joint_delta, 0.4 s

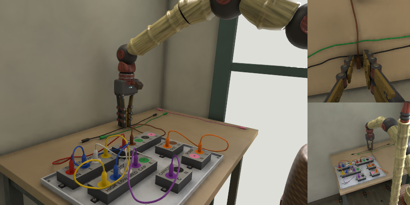R joints -10 53 6 61 0 59 12, 791 138 23, -1 0 -100, 2 100 0, 22. Torso joints 140. Camera 107 736 316, 65 -73 -22, -74 -67 6

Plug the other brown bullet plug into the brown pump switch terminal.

R499498502504496494503487
